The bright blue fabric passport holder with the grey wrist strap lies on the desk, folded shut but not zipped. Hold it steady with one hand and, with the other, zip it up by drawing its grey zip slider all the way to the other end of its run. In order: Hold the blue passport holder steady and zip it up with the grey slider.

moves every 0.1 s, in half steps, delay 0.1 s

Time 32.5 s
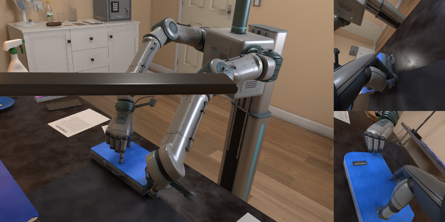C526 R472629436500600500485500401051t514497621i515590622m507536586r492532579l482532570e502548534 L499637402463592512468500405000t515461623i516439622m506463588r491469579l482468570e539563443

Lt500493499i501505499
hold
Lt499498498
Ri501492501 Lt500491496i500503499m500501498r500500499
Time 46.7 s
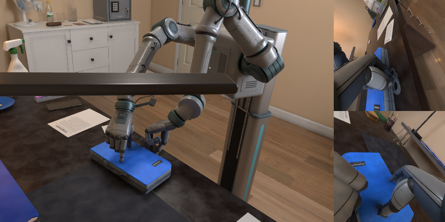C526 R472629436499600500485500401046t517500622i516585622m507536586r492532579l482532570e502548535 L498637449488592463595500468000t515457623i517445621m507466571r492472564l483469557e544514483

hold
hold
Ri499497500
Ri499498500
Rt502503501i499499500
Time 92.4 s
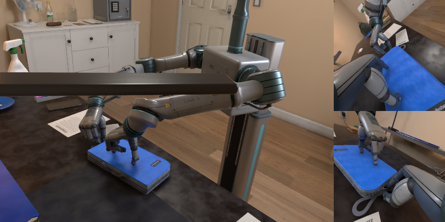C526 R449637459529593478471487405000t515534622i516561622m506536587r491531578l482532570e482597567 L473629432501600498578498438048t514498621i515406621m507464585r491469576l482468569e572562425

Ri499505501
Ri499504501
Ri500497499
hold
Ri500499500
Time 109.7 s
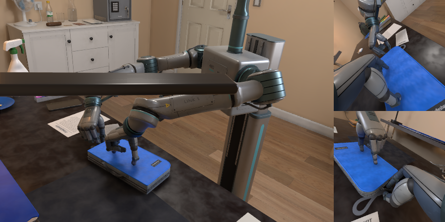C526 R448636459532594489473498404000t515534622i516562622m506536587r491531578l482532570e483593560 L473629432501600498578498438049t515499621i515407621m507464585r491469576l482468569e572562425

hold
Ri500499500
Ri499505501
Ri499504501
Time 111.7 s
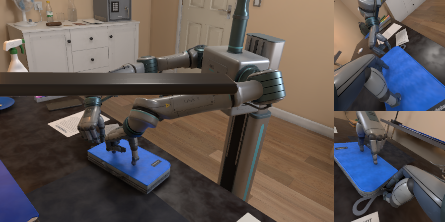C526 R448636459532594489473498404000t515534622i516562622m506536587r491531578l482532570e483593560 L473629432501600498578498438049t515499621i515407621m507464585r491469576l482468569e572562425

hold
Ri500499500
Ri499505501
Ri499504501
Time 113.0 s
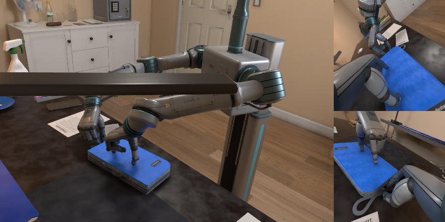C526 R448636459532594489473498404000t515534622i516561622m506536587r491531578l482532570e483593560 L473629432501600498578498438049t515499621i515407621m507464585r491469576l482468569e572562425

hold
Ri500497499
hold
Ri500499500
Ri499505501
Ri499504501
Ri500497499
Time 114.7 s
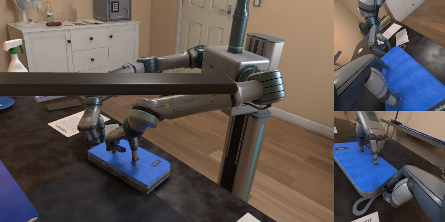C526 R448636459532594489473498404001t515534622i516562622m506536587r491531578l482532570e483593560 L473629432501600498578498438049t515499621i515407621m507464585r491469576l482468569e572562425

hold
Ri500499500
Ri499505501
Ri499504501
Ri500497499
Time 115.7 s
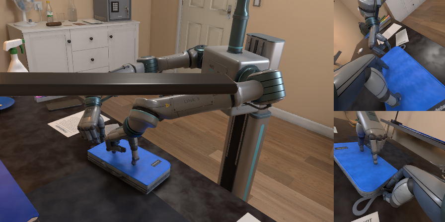C526 R448636459532594489473498404000t515534622i516562622m506536587r491531578l482532570e483593560 L473629432501600498578498438049t515499621i515407621m507464585r491469576l482468569e572562425

hold
Ri500499500
Ri499505501
Ri499504501
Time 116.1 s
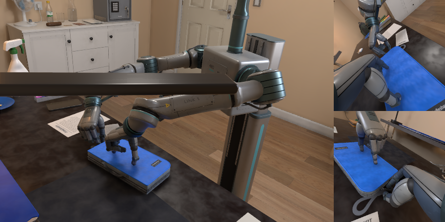C526 R448636459532594489473498404000t515534622i516561622m506536587r491531578l482532570e483593560 L473629432501600498578498438049t515499621i515407621m507464585r491469576l482468569e572562425

Ri500497499
R498504494508496498500t500493500i499505500
R496504490518494495500i499506501
R496504490518494495500
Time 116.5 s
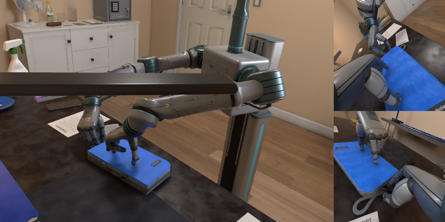C526 R448636459533594493475501403005t515530622i515564622m506536587r491531578l482532570e484593558 L473629432501600498578498438049t515499621i515407621m507464585r491469576l482468569e572562425

R498504494510496498500
hold
hold
hold
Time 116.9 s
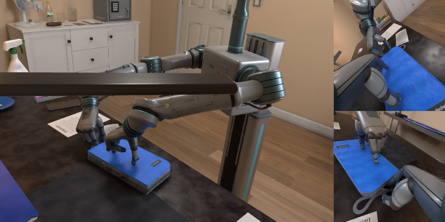C526 R448636459535594499477508403010t515527622i515568623m506536586r491531578l482532570e488590549 L473629432501600498578498438049t515499621i515407621m507464585r491469576l482468569e572562425

hold
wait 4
Rt500505500i501494499
hold
hold
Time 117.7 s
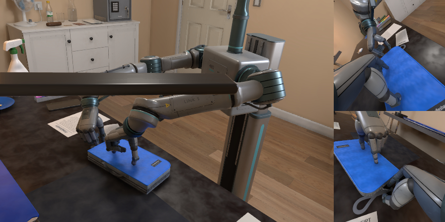C526 R448636458535594499477508403006t515529622i515565622m506536587r491531578l482532570e488590550 L473629432501600498578498438049t515499621i515407621m507464585r491469576l482468569e572562425

Rt500503500i500501500
Rt500503501
Rt500503500i499507501
Rt500504500
Rt500505500
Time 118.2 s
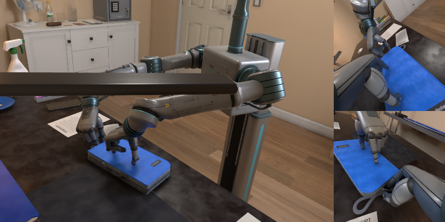C526 R448636458535594499477508403002t515534622i515566622m506536587r491531578l482532570e488590550 L473629432501600498578498438049t515499621i515407621m507464585r491469576l482468569e572562425

Ri500502500
Rt500504500
Rt500504500
Rt500504500
Rt500504500
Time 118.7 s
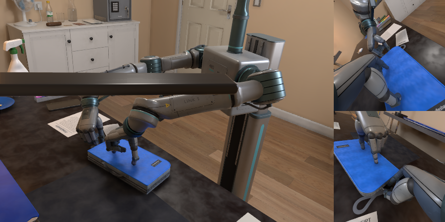C526 R448636458535594499477508403000t515539622i515570623m506536587r491531578l482532570e488590550 L473629432501600498578498438049t515499621i515407621m507464585r491469576l482468569e572562425

Rt500502499i500499500
Rt500505497i500495499m500499497r500499497l501500499
Rt500504499i500496500m500499500r500500499l500500501
hold
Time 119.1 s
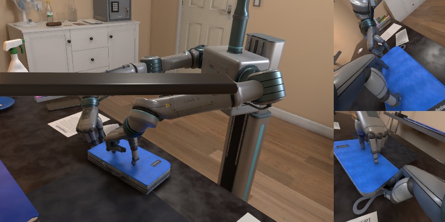C526 R448636458535594499477508403000t515540622i515568623m506537586r491531578l482532570e488590550 L473629432501600498578498438049t515499621i515407621m507464585r491469576l482468569e572562425

Rm500500501
Ri500496500
Ri501495499
Ri501495499
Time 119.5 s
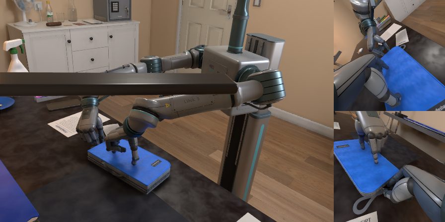C526 R448636458535594499477508403000t516540623i515565623m506537587r491531578l482532570e488590550 L473629432501600498578498438049t515499621i515407621m507464585r491469576l482468569e572562425

Ri500498500
Ri499503500
Ri499503500
Rt499501499i500497499
Ri500499500
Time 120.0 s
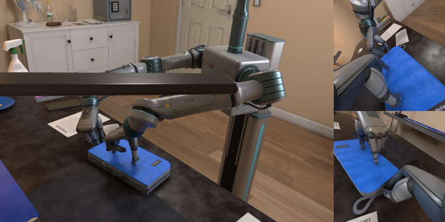C526 R448636458535594499477508403000t516540623i516563622m506537587r491531578l482532570e488590550 L473629432501600498578498438049t515499621i515407621m507464585r491469576l482468569e572562425

Ri500503501
Ri500503501
Rt500501500i500498500
Ri500496499
Ri501495499
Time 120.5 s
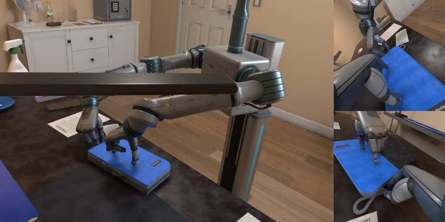C526 R448636458535594499477508403000t515540622i516563622m506537587r491531578l482532570e488590550 L473629432501600498578498438049t515499621i515407621m507464585r491469576l482468569e572562425

Rt500501499
Ri500504501
Ri499504501
Rt499500500
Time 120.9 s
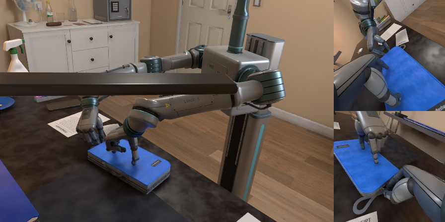C526 R448636458535594499477508403000t515539622i517560622m506537587r491531578l482532570e488590550 L473629432501600498578498438049t515499621i515407621m507464585r491469576l482468569e572562425

Ri500496499
hold
hold
Rt500501500i499504501
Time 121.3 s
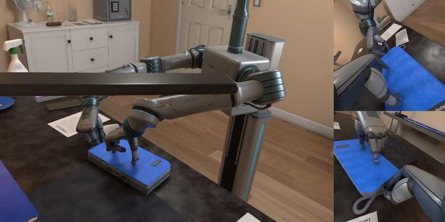C526 R448636458535594499477508403000t515538622i516559621m506537587r491531578l482532570e488590550 L473629432501600498578498438049t515499621i515407621m507464585r491469576l482468569e572562425

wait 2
Ri500497499
Rt500501499i501496499
Ri500499500
Ri499504501
Rt500499500
Ri500497499
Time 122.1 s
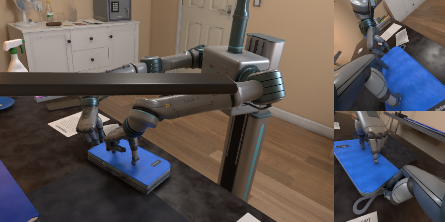C526 R448636458535594499477508403000t515539622i516563622m506537587r491531578l482532570e488590550 L473629432501600498578498438049t515499621i515407621m507464585r491469576l482468569e572562425

hold
Ri500499500
Ri499504501
hold
Ri500497500
hold
Ri501495499
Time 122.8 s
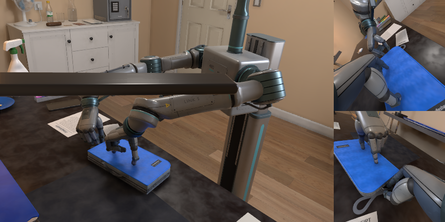C526 R448636458535594499477508403000t515538622i516562622m506537587r491531578l482532570e488590550 L473629432501600498578498438049t515499621i515407621m507464585r491469576l482468569e572562425

Ri501495499
hold
hold
hold
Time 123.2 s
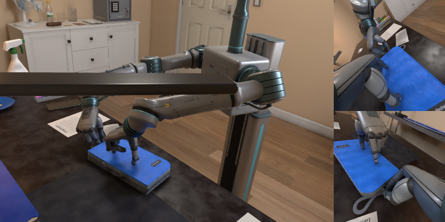C526 R448636458535594499477508403000t515538622i517556621m506537587r491531578l482532570e488590550 L473629432501600498578498438049t515499621i515407621m507464585r491469576l482468569e572562425

Rt501506498i501496499m500499499l501500500
Rt501510496i501491497m500498496r500499496l501500497
Rt501513495i501489496l502499496
R498504494m500498496r500499496
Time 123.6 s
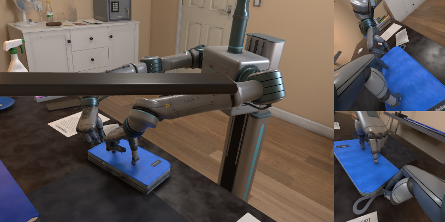C526 R448636458535594499477508403000t515540621i517553620m506536586r491531577l482532569e488590550 L473629432501600498578498438049t515499621i515407621m507464585r491469576l482468569e572562425

R491504488498502502500m500498496r500499496l502500496
R485504481494504504500m500498496r500499496l501499496
R479504475488506511500t502513495m500498496r500499496l501499496
R477504469485508515500m500498496r500499496l501499496
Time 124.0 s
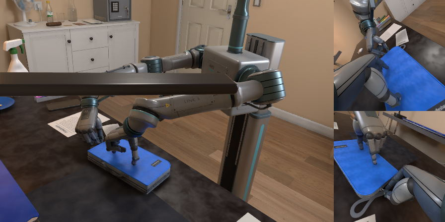C526 R447636457533594497476505403000t515540621i517552620m506535583r492530572l483531564e489590548 L473629432501600498578498438049t515499621i515407621m507464585r491469576l482468569e572562425

R475504469485510515500m501499496r500499496l501500497
R474506467487510515500m501499496r500499496l501500498
R474506467489508515500m500499496r500499496l500501498
R477506469489506515500m500499496r500500496
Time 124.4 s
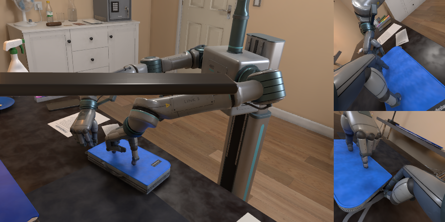C526 R442636450522596485470492405000t515540621i517552620m507534580r492529568l484530559e489591549 L473629432501600498578498438049t515499621i515407621m507464585r491469576l482468569e572562425

R481508471491506512500m500499496l500501499
R481508477492506510500t502512496m500499496r500500497
R485508479494504506500m500499496r500500497
R487508483496502504500m500499496l501500500
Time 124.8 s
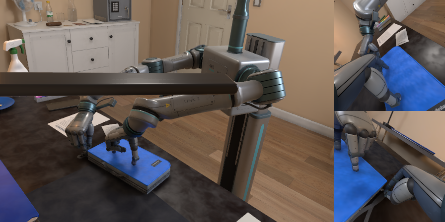C526 R438636444512597477467482407000t515540621i517552620m507533575r492528565l483531557e490592546 L473629432501600498578498438049t514499621i515407621m507464585r491469576l482468569e572562425

R489508488t502512495m500499496
Ri501494498
Rt502514495i501494498
hold
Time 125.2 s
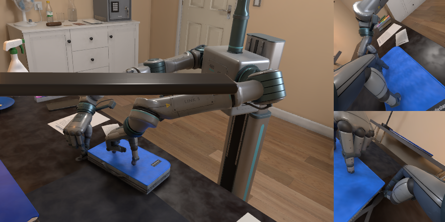C526 R437636442510596475467479408000t514539622i518548619m507532571r492528564l483531556e492592543 L473629432501600498578498438048t514498621i515407621m507464585r491469576l482468569e572562425

Rt502511496i501496498 Lt501489501i500510502
Rt500504499i500499500r500500499 L502528496t502476499i501522502m500501498r500501498l501500499
R498510498t500499500i500501501r500500501 Lt503462495i502535499m500502496r501501496l502500497
R498508498t500497500i499503501r499500500 L500524496t504453489i504542493m500502496l502500496
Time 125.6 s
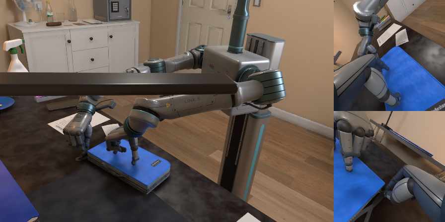C526 R437636442510596475467479408000t514539622i518548619m507532570r492528564l483531556e492592543 L474629432501600498578498438043t514497621i515414623m507464585r491469576l482468568e572562425

R496502500t500495499i499505501r500500499 L502522496i504534492m500502496r500501496l502500496
R494480502t501488499i497517504m500501508r500500503l500500506 L506514494t502479491i505532488m500501496r500501496l501501496
R494458504t501488499i497520504m500502509r499502507l499500505 L506500494t501491497i503516492m500501496r500501496l501501496
R509446514500500502500t501495500i499511502m500503510r499502508l499501509e472484547 L504488496t501491497m500501496r500501496l501500496
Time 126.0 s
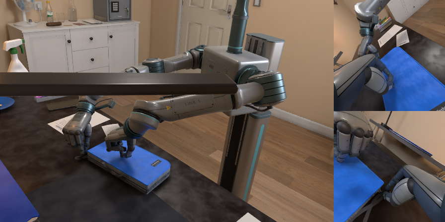C526 R436634443510596475466479408000t514532622i517555621m507532572r493528566l483531558e491591545 L473629432499600500578501437000t517455614i518447619m507467579r492470572l483469563e573563425

R525448529t500503500i500501500m500501504r499501505l500501505e458492582 L500478498t502490496i503516492m500501496r500501496l501500497
R542458542498498504500m500501503r500500505e454488594 L502472496500500500500t498517508i498487504m500497510r499498509l499498510
R554478544496494504500m500502506r500501503l500501502 L505476488t498516508
R541496526m500501503r500501503l500501502 L505488486t498513506i498490502l499498509
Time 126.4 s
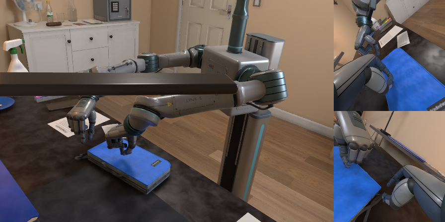C526 R440623448508596474467478408005t515529622i516565623m507534581r491530574l482531565e483587559 L474625431500600500578500437000t517456616i517445620m507467578r492471571l483469562e574561425

Rm500501504r500501502l500501505 Lt500498500i500502500m499499502r500499501
Lt502480492i503521494m500501497r500501496l501500498
Lt500498499i500499500m500499500r500500499l500500501
Lt499508502i499493501
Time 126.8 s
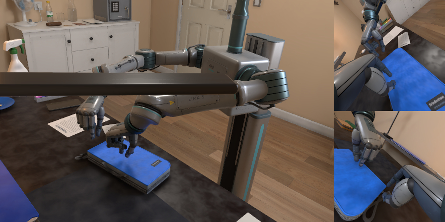C526 R445623451507596473469477408005t515530622i516565622m507536586r492531578l482532569e481587566 L474624429500600500578500437000t516461619i516443621m506465585r491469578l482468569e574561425

Lm500499502
R500500500 L500500500t500506502
Lt500502501
hold
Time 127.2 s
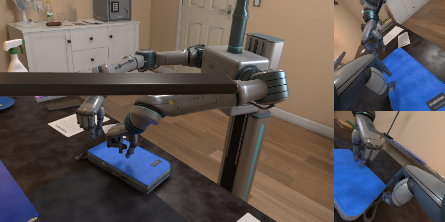C526 R446623451508596473469477408005t515530622i516565622m507536587r492531578l482532570e481587566 L474624429500600500578500437004t515469622i516436622m506464587r491469578l482468570e574561425

hold
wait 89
R518500509498498502500 L504500490502502502500
R543500518498498504500 L507500480506502504500
R563500525498496506500 L511498471508502504500
